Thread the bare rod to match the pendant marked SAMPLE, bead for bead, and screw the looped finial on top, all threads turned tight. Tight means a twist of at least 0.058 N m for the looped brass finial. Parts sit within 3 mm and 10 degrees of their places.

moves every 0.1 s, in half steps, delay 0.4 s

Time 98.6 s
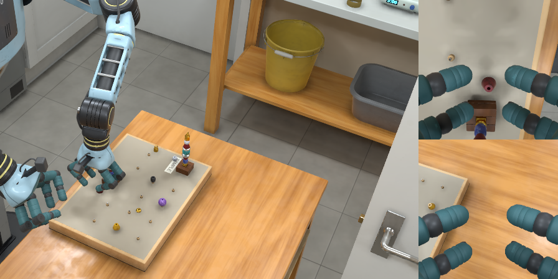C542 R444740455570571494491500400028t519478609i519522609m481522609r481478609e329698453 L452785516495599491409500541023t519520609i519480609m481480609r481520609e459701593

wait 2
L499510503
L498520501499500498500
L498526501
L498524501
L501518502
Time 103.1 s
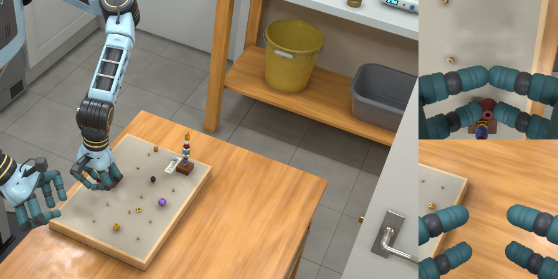C542 R444740455570571494491500400028t519478609i519522609m481522609r481478609e329698453 L452782516496599490410501543000t519507608i519493608m481488609r481512609e460700593

L530424547e514456546
L531452553e516476550
L526486542
L517510526
L506518513
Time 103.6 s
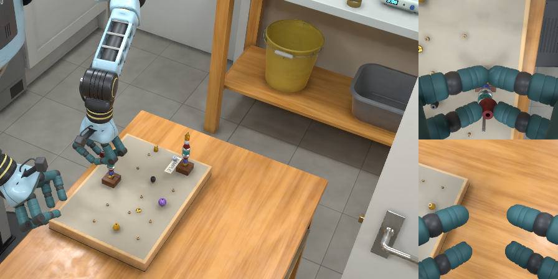C542 R444740455570571494491500400028t519478609i519522609m481522609r481478609e329698453 L455762521496599490409501542000t519507608i519493608m481488609r481512609e463689601

hold
hold
hold
hold
hold
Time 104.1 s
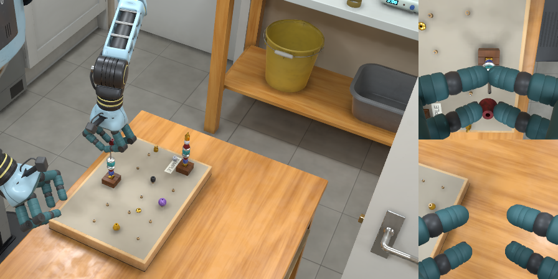C542 R444740456570571494491500400028t519478609i519522609m481522609r481478609e329698453 L459762526495599490409500542000t519507608i519493608m481488609r481512609e464688606

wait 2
L497500499
L494502495
L491504492
L493506492
L494506495500500500500
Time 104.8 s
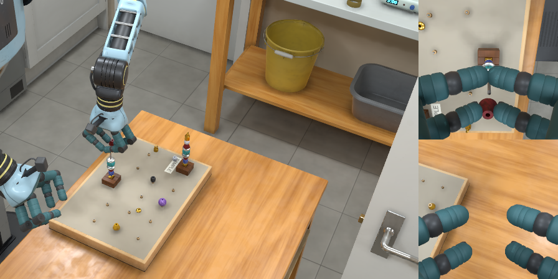C542 R444740455570571494491500400028t519478609i519522609m481522609r481478609e329698453 L459762526495599490409500542000t519507608i519493608m481488609r481512609e464688606

hold
L499502504
L500502506
L500504506
L500504506
